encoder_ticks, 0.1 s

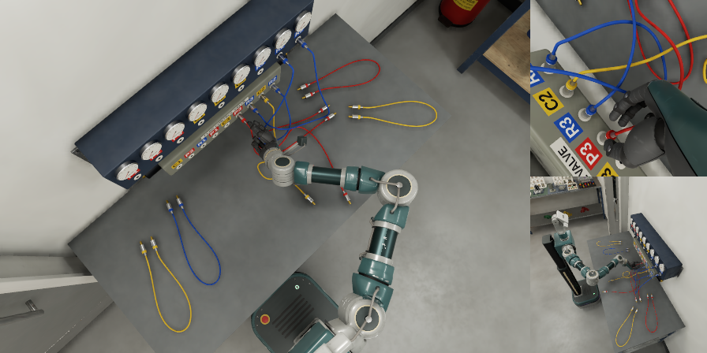R joints 93 67 -105 104 -148 53 52, 672 -357 175, 100 -1 0, -1 -37 -93, 24, tips 15 27 124, 24 66 126, 6 67 125, -10 40 66, -21 39 60. Torso joints 684. Base. Camera 325 -85 1322, 16 -15 -97, -69 -72 0
3108,2806,851,3226,360,2652,2645,24,15,27,124,24,66,126,6,67,125,-10,40,66,-21,39,60,684,0,0,2048

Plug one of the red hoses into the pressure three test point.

3135,2877,869,3324,379,2698,2619,25,15,27,124,24,66,126,6,66,125,-10,41,66,-22,39,59,684,0,0,2048
